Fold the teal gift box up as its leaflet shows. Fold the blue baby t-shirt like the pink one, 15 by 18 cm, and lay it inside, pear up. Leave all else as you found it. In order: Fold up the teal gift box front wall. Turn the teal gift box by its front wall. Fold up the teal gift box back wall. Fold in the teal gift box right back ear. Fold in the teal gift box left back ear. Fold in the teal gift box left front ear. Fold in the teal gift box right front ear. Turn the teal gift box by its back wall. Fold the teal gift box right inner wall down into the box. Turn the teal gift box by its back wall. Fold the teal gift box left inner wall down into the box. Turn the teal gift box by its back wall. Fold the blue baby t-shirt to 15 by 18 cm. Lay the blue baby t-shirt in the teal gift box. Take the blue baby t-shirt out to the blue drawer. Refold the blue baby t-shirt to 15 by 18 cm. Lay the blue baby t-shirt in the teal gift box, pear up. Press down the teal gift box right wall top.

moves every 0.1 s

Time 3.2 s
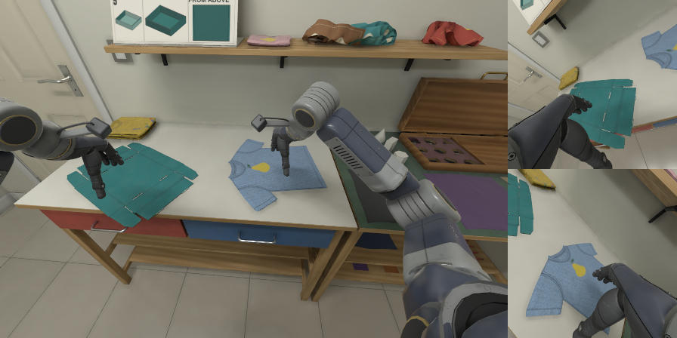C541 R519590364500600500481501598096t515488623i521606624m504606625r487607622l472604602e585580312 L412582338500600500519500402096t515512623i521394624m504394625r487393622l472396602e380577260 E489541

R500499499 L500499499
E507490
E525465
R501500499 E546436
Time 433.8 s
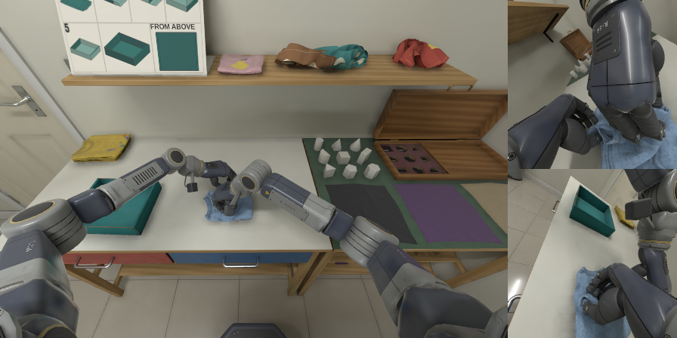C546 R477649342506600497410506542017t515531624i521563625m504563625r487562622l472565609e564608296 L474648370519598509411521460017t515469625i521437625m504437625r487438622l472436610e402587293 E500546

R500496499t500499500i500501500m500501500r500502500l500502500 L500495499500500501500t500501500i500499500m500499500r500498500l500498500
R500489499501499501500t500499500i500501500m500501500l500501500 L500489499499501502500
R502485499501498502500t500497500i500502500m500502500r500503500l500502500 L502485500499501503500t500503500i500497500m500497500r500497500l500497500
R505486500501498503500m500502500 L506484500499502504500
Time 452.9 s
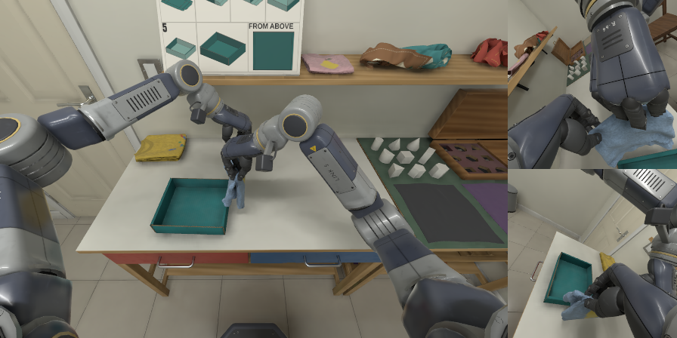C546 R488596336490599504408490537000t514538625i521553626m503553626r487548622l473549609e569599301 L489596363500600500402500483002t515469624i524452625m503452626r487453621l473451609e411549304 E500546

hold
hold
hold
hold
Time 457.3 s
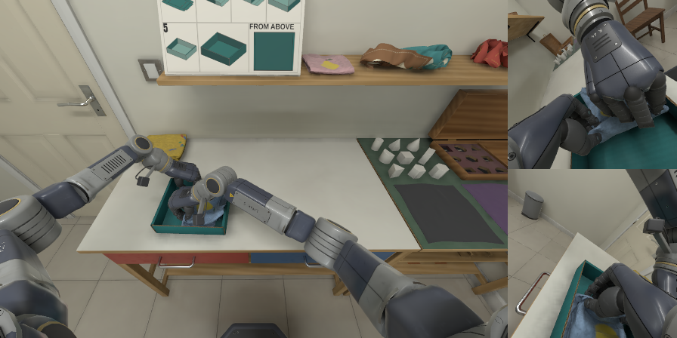C546 R441646335484599502402484513000t515538625i521553626m503553626r488547622l473549609e543609295 L443647362505600500401505489002t515469624i524452625m503451626r487453621l473451609e396580289 E500546

R478516500501498502500 L479515500501501499500e503506501
R482513499501499502500 L482511499
R484510499 L485509499500501500500
R491505499 L491505499
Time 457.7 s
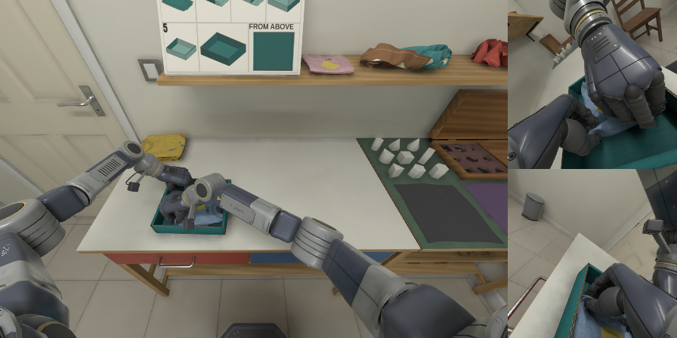C546 R432652335482598502402482512000t515538625i521553626m503553626r488547622l473549609e535607295 L435652362506600501401507490002t515469624i524452625m503451626r487453621l473451609e396583289 E500546

L498501499500500500500
hold
R502499499500500501500
R501499499
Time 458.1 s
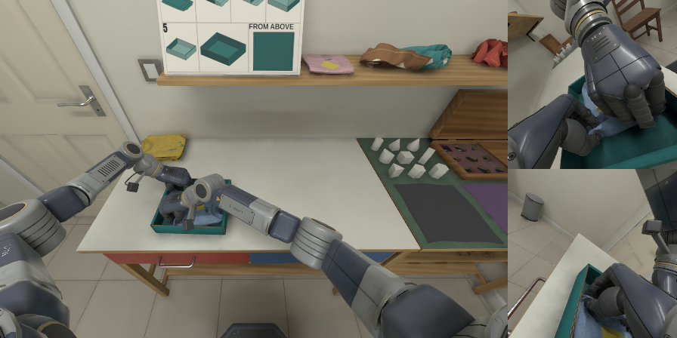C546 R432652335481598502402481512000t515538625i521553626m503553626r488547622l473549609e534607295 L435652362507600501401507490002t515469624i524452625m503451626r487453621l473451609e396583289 E500546

hold
hold
hold
R498499499501499503500 L498499499500501504500
R495500500501498506500 L495500499499501508500
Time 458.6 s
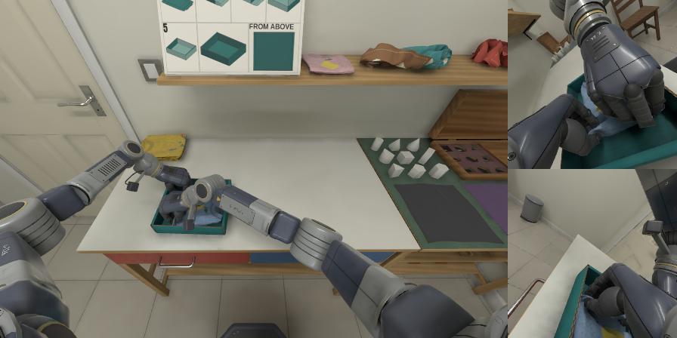C546 R431652335478598503403478510000t515538625i521553626m503553626r488547622l473549609e534607295 L433652362503600501400503491002t515469624i524452625m503451626r487453621l473451609e396582289 E500546

R494501500501499507500 L495500500499501509500
R496501500500500507500 L494500500499500509500
R498500499
L499500499500500502500
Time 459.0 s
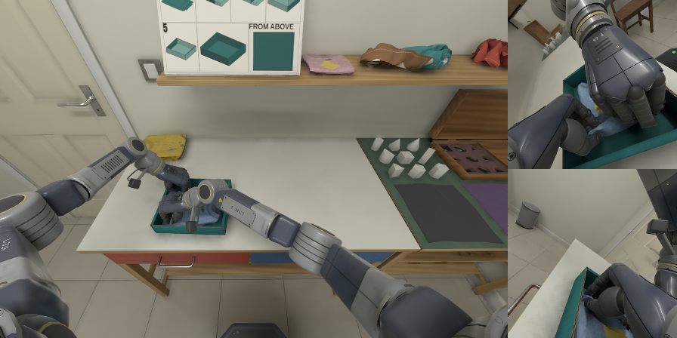C546 R429652336471596502405471510000t515538625i521553626m503553626r488547622l473549609e534609293 L431652362493600499401493491002t515469624i524452625m503451626r487453621l473451609e396579291 E500546

hold
hold
R502499499i498485494 L502499499
R503498499t502520493i499489496m501494497r500502500l500502500 Lt502480494i496508497m501504497r500498501l499498500
R502493499t501504498i500502499m501504499r500507499l499510501 L502493499t501492498i497496500m501493499r500491501l499490501
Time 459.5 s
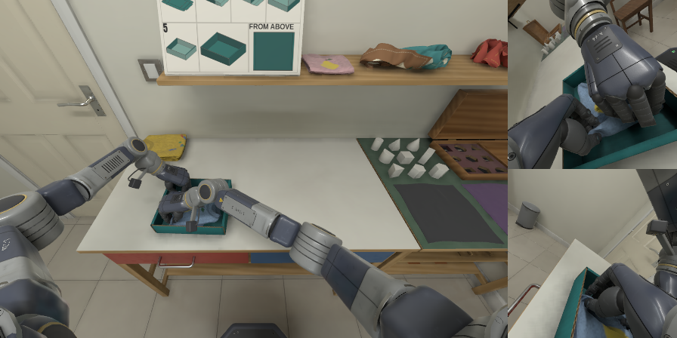C546 R429652336471596503405471510001t515538625i521553626m503553626r488548622l473550609e534609293 L431652362493600499401493491003t515468624i523451625m503451626r487451622l472450609e397579291 E500546

R501486499t501502499i500501499m501502499r500508500l500508500 L501485499t500494500i498493501m501493499r500492500l499492500
R500477499501501500500t500492499i500512500m501510499r500513500l500513500 L499477499501498498500t500502500i499486500m501486500r500485501l500487500e493489497
R501471499500503498500t500496500i500504499m500503500r500506500l500504499 L496471498501496495500t501500500i499491499m501493499r500494500l500495500e490488494
R509465496500506498500t500490500i500509499m500508500r500509500l500509500 L491465499501493493500t501506500i499488498m500491499r500492500l500492500e488489490
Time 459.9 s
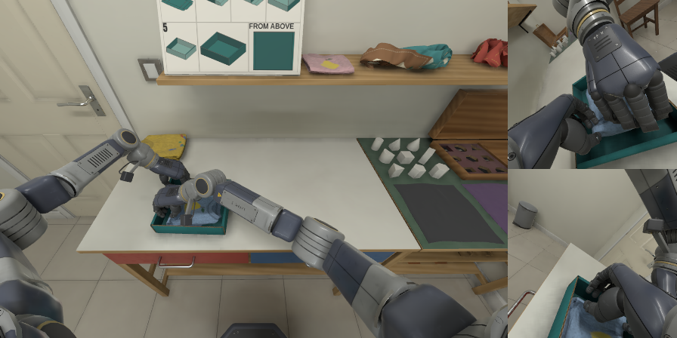C546 R429641335473596504405473513012t515533625i521561626m504561625r488560621l472562609e536607295 L430641362497600500401497487014t515467624i521438625m504438625r487439622l472438609e393575289 E500546

R520462495500509498500t500497500i500502499m500502500r500504500l500504500 L486462500501490492500t500503500i500496500m500498500r500498499l501496500e487491488
R533466494499511498500t500495500i500505500m500505500r500506500l500506500 L477462500502488491500t500504500i500497500m500497500r500495500l501495500e485493484
R542472495499512498500r500504500 L472466499502488492500i500500501e486494483
R543482496499510498500 L481480498501492495500t500502500m500499500l500498500
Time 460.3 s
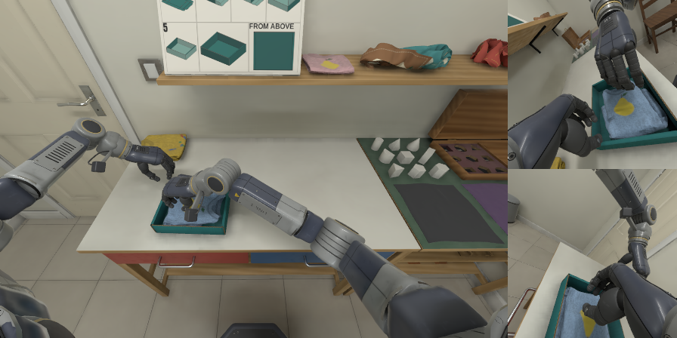C546 R444628334476597508408475529023t515528625i521566625m504566625r488566621l472568609e547609296 L420626363509600503405510470022t515472624i521434625m504434625r487434622l473432609e386571281 E500546

R540489497500509499500t500498500l500502500 L495494498
R538494499500508500500m500501500e518517484
R538495499499508500500i500501500r500501500e512520479
R538494499499508499500e509519477 L501499499
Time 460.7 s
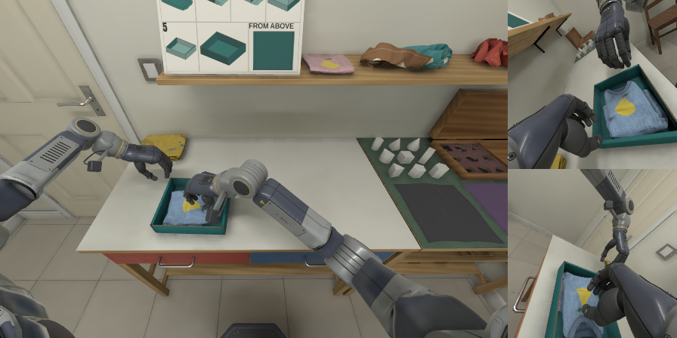C546 R461624334477597510412475541025t515527624i521567625m504567626r488567622l473570609e556617288 L420626363510599503405510469023t515472624i521434626m504434625r487433622l473432609e385571280 E500546

R535494498500508499500e507515480
R522497498e504508488
R508499499
hold
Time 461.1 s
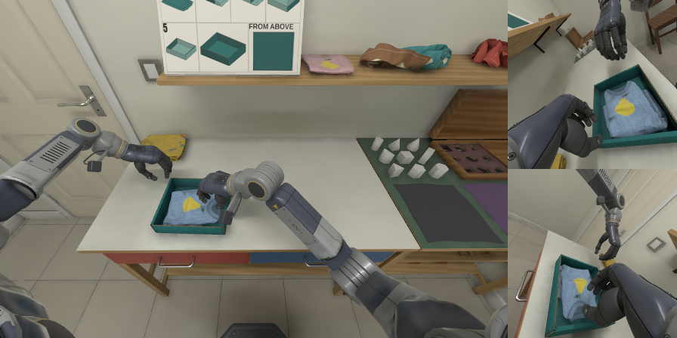C546 R468623334478597512414476545025t515527624i521567625m504567626r488568622l473570609e558621283 L419626363510599503405510469023t515472624i521434626m504434625r487433622l473432609e385571280 E500546

hold
L501499499
hold
L502498499
hold
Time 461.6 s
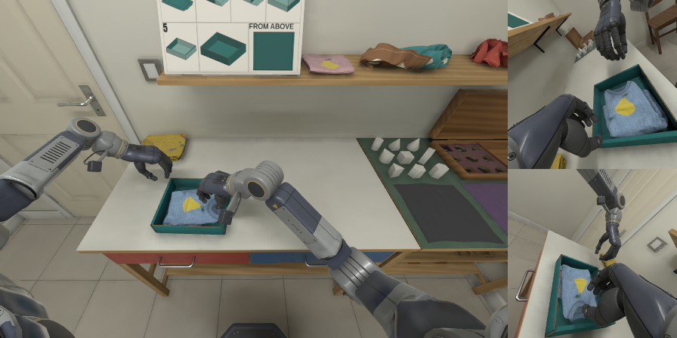C546 R468623334479597511414476545025t515527624i521567625m504567626r488568622l473570609e558621283 L420626363510599503405510469023t515472624i521434626m504434625r487433622l473432609e386571280 E500546

hold
hold
R509501498500499500500 L510500496500502501500
R517503497500497500500t500499500m500501500l500501500 L520501494500505502500i500501500r500501500
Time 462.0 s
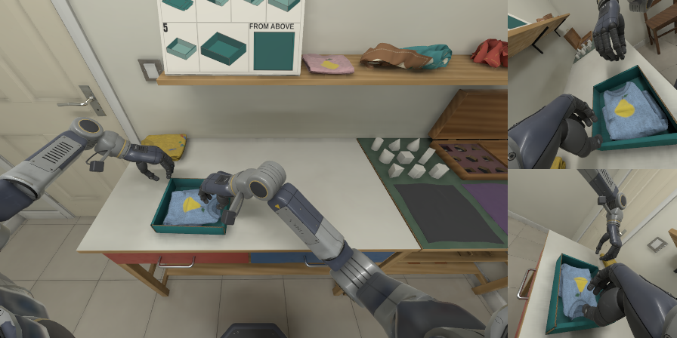C546 R471624333479597511414476544025t515527624i521567625m504567626r488568622l473570609e559621282 L422626362509600503405510472023t515472624i521434626m504434625r487433622l473432609e386571280 E500546

R523504496500495500500 L525502493500506502500
R524504496500495500500i500501500r500501500 L526502493499506502500t500499500l500501500e505500508
R524504497500495500500 L526503493499507502500e506498509
R525505497500495500500 L526504493500507502500e506497510
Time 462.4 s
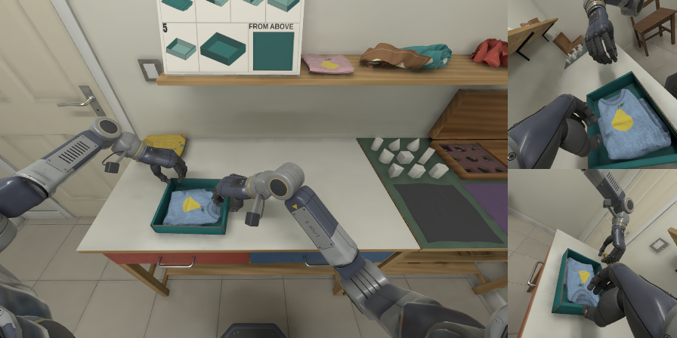C546 R480626332478597510410476537027t514526624i521568625m504568626r488569622l473570609e563624277 L433628359506600501402506481022t515472624i521435626m504434625r487434622l473432609e387571283 E500546

R524504496500495500500 L527506492500507502500
R523504496500495500500 L527506491500506502500
R522504497500496500500 L527508491500505502500
R520504497500496500500 L527509491500504503500
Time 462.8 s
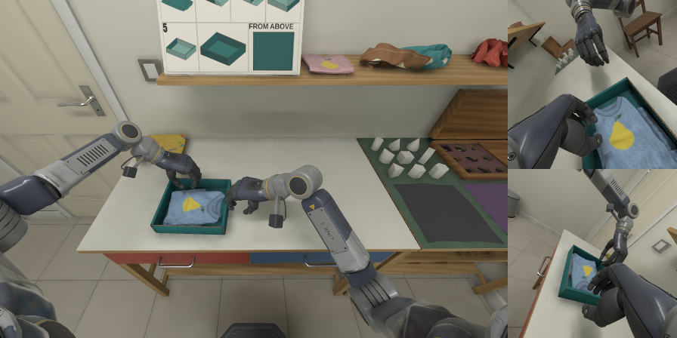C546 R490628331477597508408475531027t514526624i521568625m504568626r488569622l473570609e567626271 L444631356503600501401503490022t515471624i521435626m504434625r487434622l473432609e389571285 E500546

R512502498 L527509490500504503500e507501509
L526510491500505502500e508499510
L523511491500504502500
L521513492500504502500
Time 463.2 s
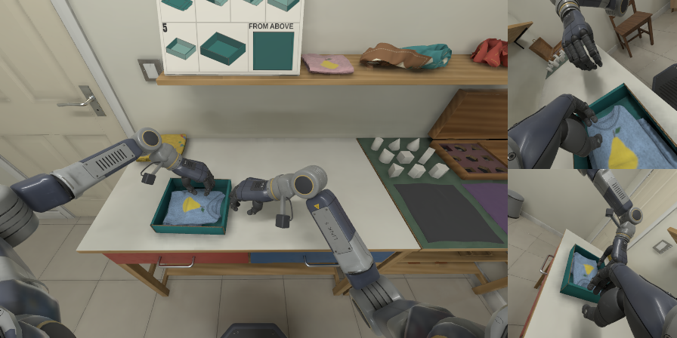C546 R492628331477597508408475530027t514526624i521568625m504568626r488569622l473570609e567627270 L455636352499600500400499496022t515471624i521435626m504434625r487434622l473432609e392572289 E500546

L518515493
L514517495
L510519496
L507519497
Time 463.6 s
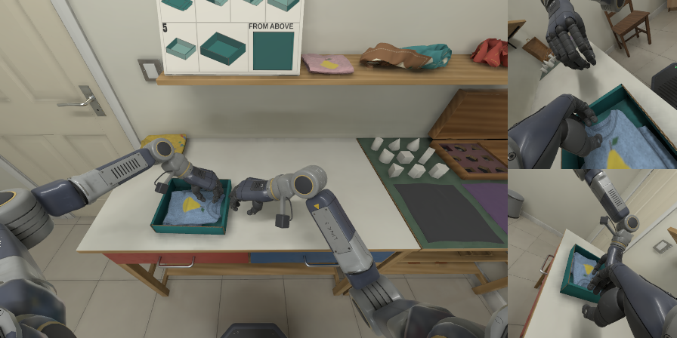C546 R492628331477597508408475530027t514526624i521568625m504568626r488569622l473570609e567627270 L460644351498600500400498498022t515471624i521435626m504434625r487434622l473432609e394576290 E500546

L504512498
L502503499
hold
hold
L501505499e503500503
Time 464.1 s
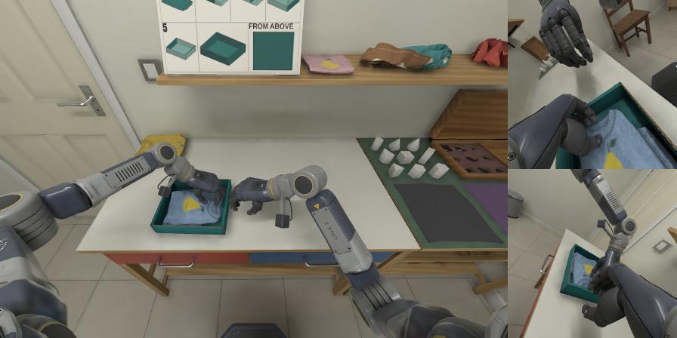C546 R492628331477597508408475530027t514526624i521568625m504568626r488569622l473570609e567627270 L461647351499600500400499498022t515471624i521435626m504434625r487434622l473432609e395578290 E500546

L502512498
L503515498
L502513499
L502510499
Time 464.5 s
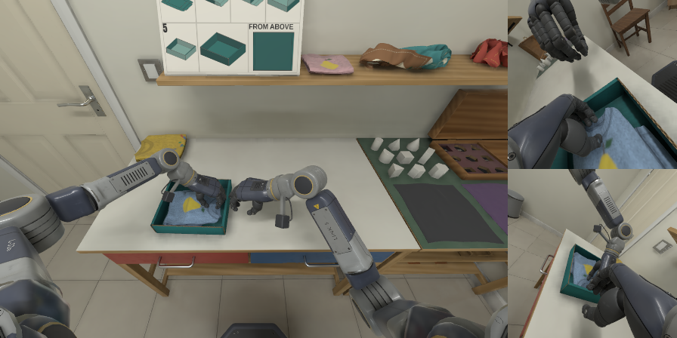C546 R492629331477597508408475530027t514526624i521568625m504568626r488569622l473570609e567627270 L462653351499600500400499498022t515471624i521435626m504434625r487434622l473432609e397581291 E500546

L501507499
L501505499
L501503499
Lt500501500
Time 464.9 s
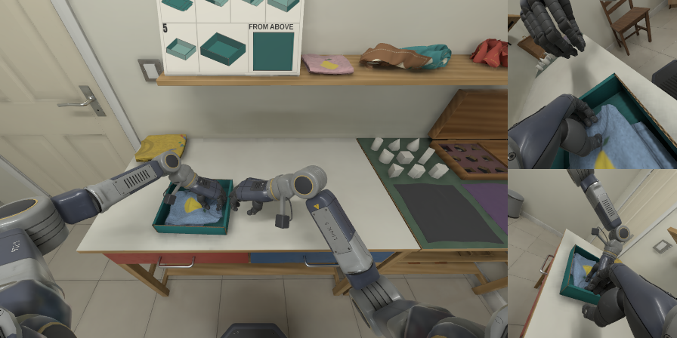C546 R492628331477597508408475530027t514526624i521568625m504568626r488569622l473570609e567627270 L462655351499600500400499498021t515471624i521435626m504435625r487434622l473432609e397582291 E500546

L500501499
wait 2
Lt500498501i500505500m500504501r500505500l500504500
Lt500497501i500506500r500506500l500505500
Lt500496500i500506500m500505500r500506500l500505500
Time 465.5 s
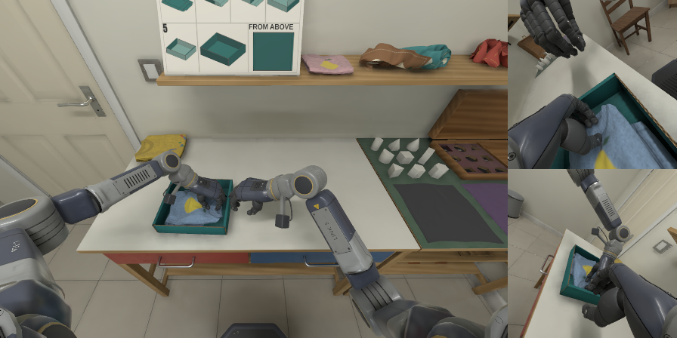C546 R492629331477597508408475530027t514526624i521568625m504568626r488569622l473570609e567627270 L462655351498600500400498498016t515470625i521439626m504438626r487439622l473436609e397582291 E500546

Lt500494500i500506500m500506500r500506500l500505500
Lt500494500i500506500m500506500r500506500l500505500
Lt500494500i500507500m500506500r500506500l500506500
Lt499493499i500507499m500506499r500506499l500506500
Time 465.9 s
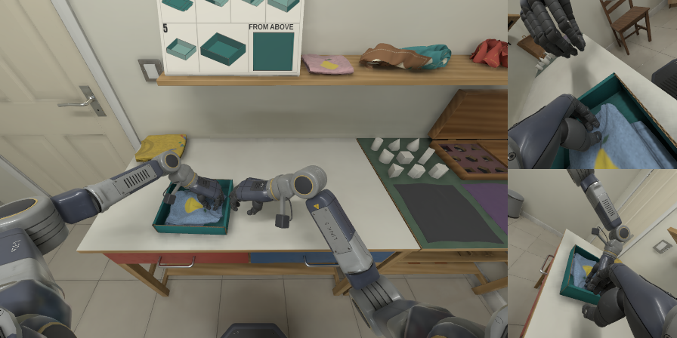C546 R492629331477597508408475530027t514526624i521568625m504568626r488569622l473570609e567627270 L462655351498600500400498498005t515466625i521447626m504445626r487446622l472443609e397582291 E500546

Lt500492499i500507498m500506499r500506499l500506500
Lt500495499i500506498m500506499r500506500l500506500
Lt500497499m500505500l500505500
Lt500492498i500501500m500500499
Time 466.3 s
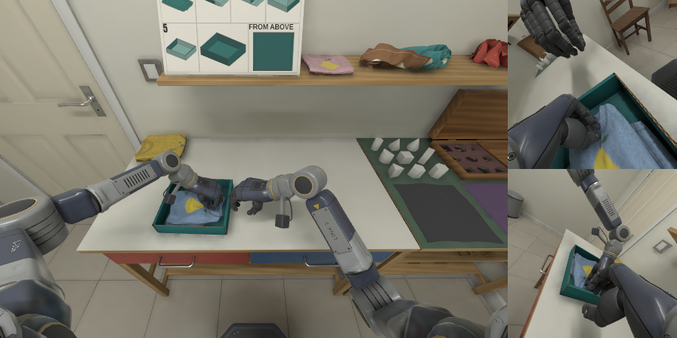C546 R492629331477597508408475530027t514526624i521568625m504568626r488569622l473570609e567627270 L462655351498600500400498498000t515465625i521451625m504452625r487453622l472450610e397582291 E500546

Lt501484495i499505498m500501499
Lt502476491i499509496m500502498
Lt503475490i499511495m500504498
Lt503478491
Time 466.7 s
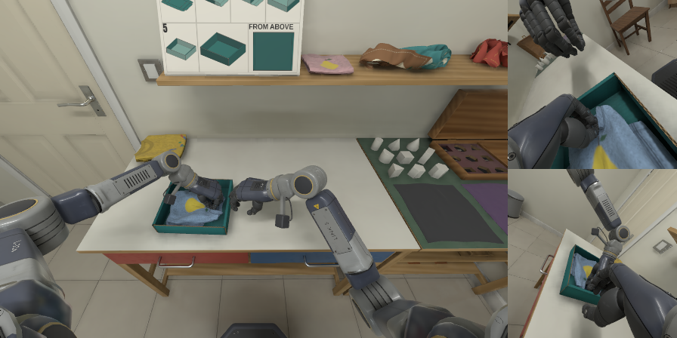C546 R492629331477597508408475530027t514526624i521568625m504568626r488569622l473570609e567627270 L462655351498600500400498498000t514456623i522451625m504450625r487453622l472451610e397582291 E500546

hold
hold
L501496498
L501491499
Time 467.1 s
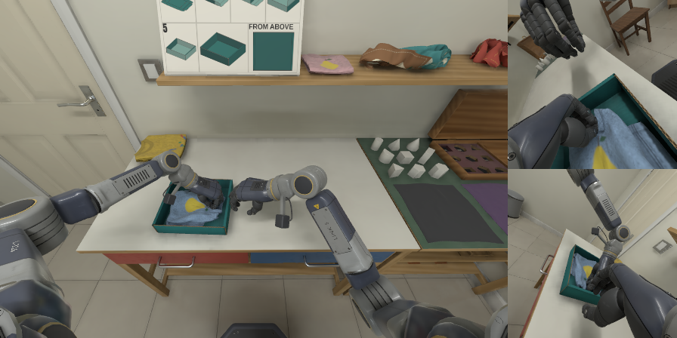C546 R492628331477597508408475530027t514526624i521568625m504568626r488569622l473570609e567627270 L462655350499600500400499498000t513454623i522452625m503450625r487453622l472451610e397582291 E500546

L499486499
L496482499e496487502
L492478499m501506497e494485500
L489475499
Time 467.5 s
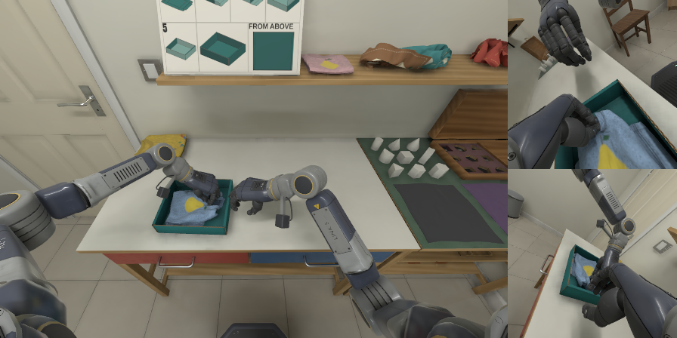C546 R492628331477597508408475530027t514526624i521568625m504568626r488569622l473570609e567627270 L459646350499600500400499498000t513453622i523452625m503449625r487453622l472451610e395577290 E500546

L486473499500499498500
L484475499500498495500
L490484499
hold
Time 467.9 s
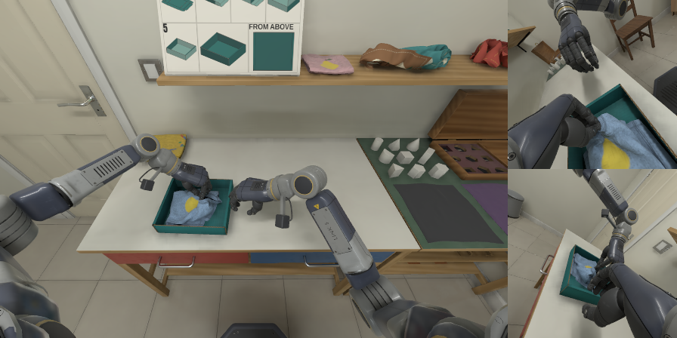C546 R492628331477597508408475530027t514526624i521568625m504568626r488569622l473570609e568627270 L454638350503600500400503496000t513453622i523452625m504449625r487453622l472451610e391575286 E500546

hold
hold
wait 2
L500500499
hold
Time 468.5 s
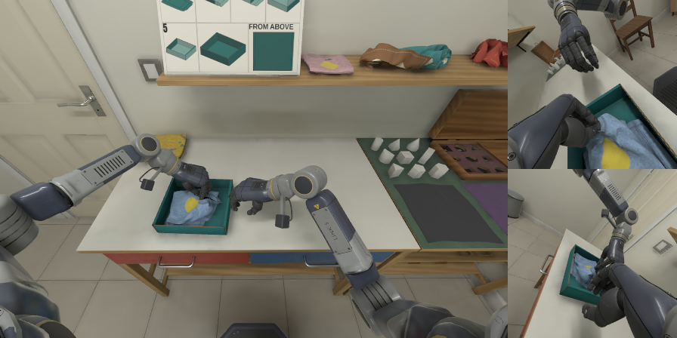C546 R492628331477597508408475530027t514526624i521568625m504568626r488569622l473570609e567627270 L454638351503600500400503496000t513453622i523452625m504449625r487453622l472451610e391575286 E500546

L500500499
hold
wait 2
R503499497500499499500t501499500m500501500r500501500l500501500 L509498499
R505498496499498498500t501498500i500501500 L517497499e506498508
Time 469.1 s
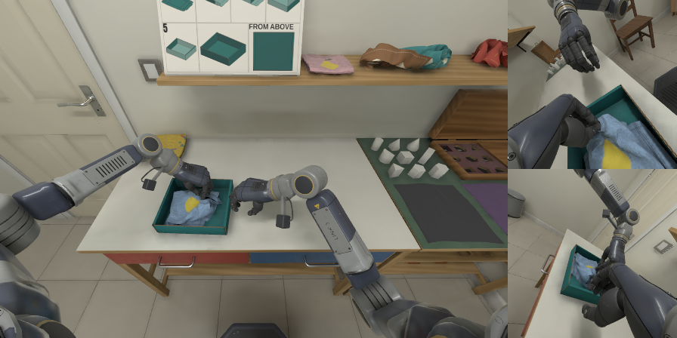C546 R492628330478597507407477529028t515526624i521568625m504568626r487569622l473571609e568627270 L457638351503600500400503496000t513453622i523452625m504449625r487453622l472451610e391575287 E500546

R506498496499498498500l500501500 L522498499e507497509
R507498496499498498500t500499500m500501500l500501500 L522499499e508500509
R507498495499497498500 L521501499e508501508
R507498495500497497500i500501500r500501500l500501500 L519503499e508501508
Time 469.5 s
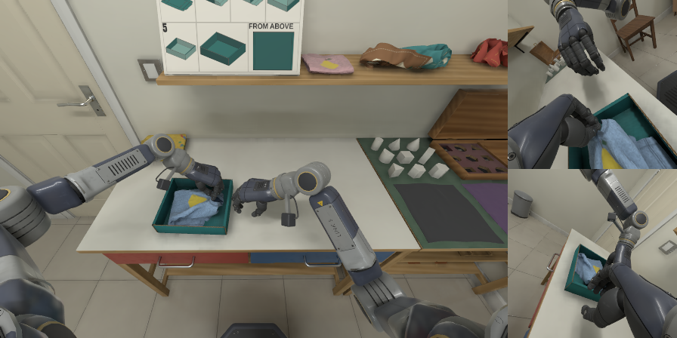C546 R495628329481598505405480526030t515524624i521569625m504570626r487570622l473572609e568626272 L466638350503600500400503496000t513453622i523452625m504449625r487453622l472451610e394574290 E500546

R506498495500498498500 L513506499e507503506
R505498496499498498500 L507507499e505505503
R503499497 Le503504502
L501501499
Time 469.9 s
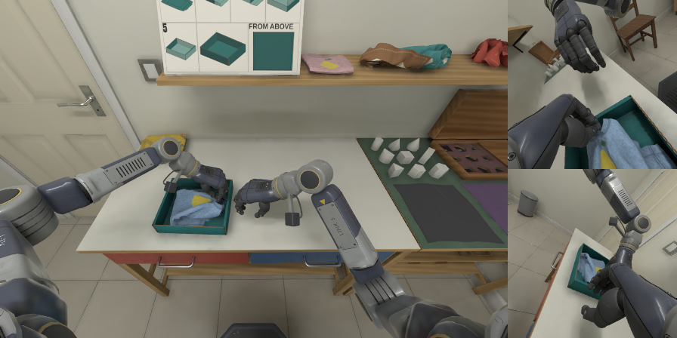C546 R497627327483598504404483523031t515524624i521570625m504570626r487571622l473572609e569625272 L468640351503600500400503496000t513453622i523452625m504449625r487453622l472451610e396576292 E500546

hold
hold
L501495499
L502492499
L503490499
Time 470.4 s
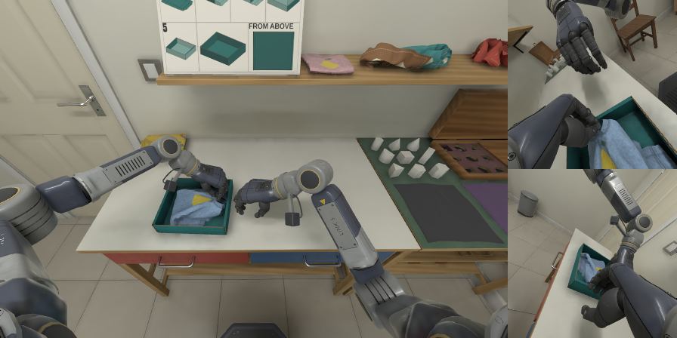C546 R497627327483598504404483524031t515524624i521570625m504570626r487571622l473572609e569625272 L469639351503600500400503496000t513453622i523452625m504449625r487453622l472451610e396575292 E500546

L503489499
L503489499
L503489499
L504489498e501492503
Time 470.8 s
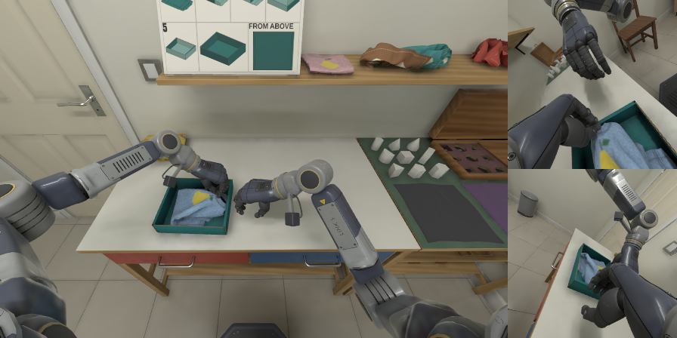C546 R497627327483598504404483524031t515524624i521570625m504570626r487571622l473572609e569625272 L470634351503600500400503496000t513453622i523452625m504449625r487453622l472451610e396573292 E500546

L505489498e502491504
L506489499
L508490499
L508492499
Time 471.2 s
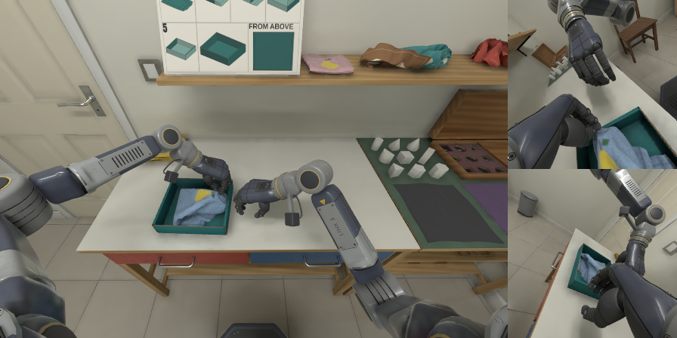C546 R497627327483598504404483524031t515524624i521570625m504570626r487571622l473572609e569625272 L472630350503600500400503496000t513453622i523452625m504449625r487453622l472451610e396570294 E500546

L508493499
L509494499
L510495499
L510497499
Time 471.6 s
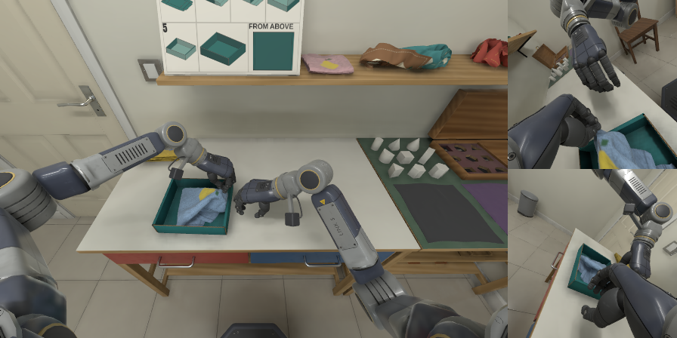C546 R497627327483598504404483524031t515524624i521570625m504570626r487571622l473572609e569625272 L476627350503600500400503496000t513453622i523452625m504449625r487453622l472451610e398569295 E500546

L509499499
L505499499
L502499499
R500499499
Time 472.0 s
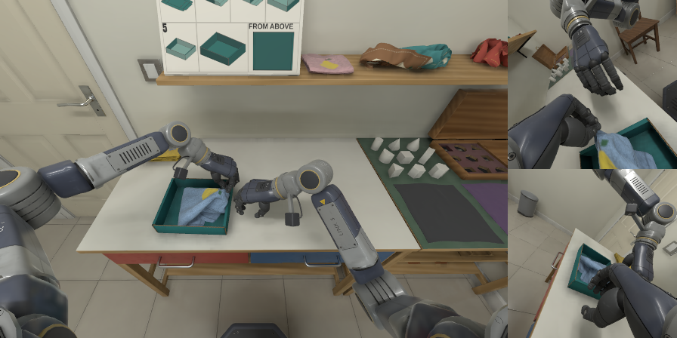C546 R497627327483598504404483524031t515524624i521570625m504570626r487571622l473572609e569625272 L478627350503600500400503496000t513453622i523452625m504449625r487453622l472451610e399569296 E500546

hold
hold
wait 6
L505501499
L509503499
